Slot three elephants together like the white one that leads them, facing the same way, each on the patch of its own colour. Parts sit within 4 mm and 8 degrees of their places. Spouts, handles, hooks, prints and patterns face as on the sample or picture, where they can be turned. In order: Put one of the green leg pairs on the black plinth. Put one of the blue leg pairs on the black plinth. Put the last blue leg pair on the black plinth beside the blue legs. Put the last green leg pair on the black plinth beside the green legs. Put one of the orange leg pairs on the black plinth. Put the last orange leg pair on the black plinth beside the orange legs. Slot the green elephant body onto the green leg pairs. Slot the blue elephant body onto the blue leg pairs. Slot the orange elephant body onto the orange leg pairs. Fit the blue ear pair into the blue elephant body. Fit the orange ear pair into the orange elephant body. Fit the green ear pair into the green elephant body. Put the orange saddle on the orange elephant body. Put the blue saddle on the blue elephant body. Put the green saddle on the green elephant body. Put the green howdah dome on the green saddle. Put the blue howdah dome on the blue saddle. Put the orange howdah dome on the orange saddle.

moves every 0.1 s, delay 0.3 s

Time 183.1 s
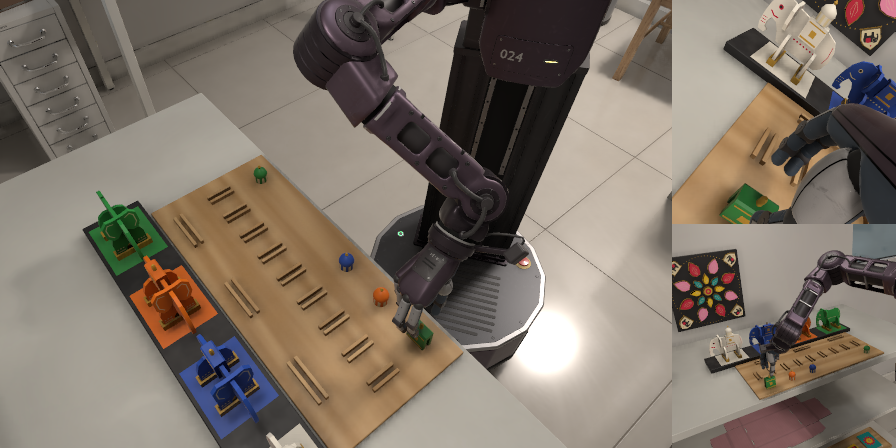C552 R532669339505599488422496437037t513515604i520564606m505564605r491534555l482533550e500591392

R500519500501499500500
R501524500t500505500i500494500m500495500
R501520500t500504500i500494500m500495500
R501514501t500504500i500494500m500495500
R501509501t500504500i500493500m500495500
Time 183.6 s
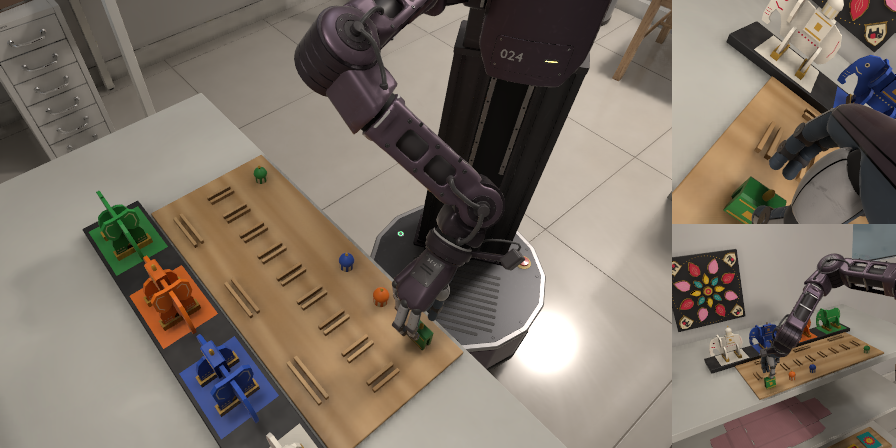C552 R532675339505599489423497436027t513519604i520558606m505559605r491534555l482533550e501595391

Rt500504500i500493500m500495500
Rt500504500i500493499m500495500
Rt500499500i500499499m500495500
Rt500503499i500496499m500499499
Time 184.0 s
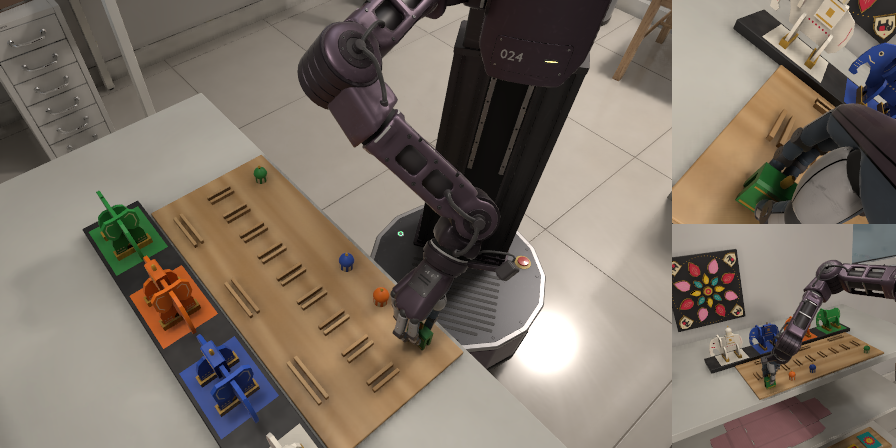C552 R532680339505599489423497436017t513523605i520551606m505553605r491534555l482533550e501599391

Rt501509498i499495499m500498499r500500499l500500499
R501498501t501514496i499493498m500497498r500500497l500500498
R499491501m500496498l501500498
R496482502i499492497m500495498r500500498l501501498e496484503
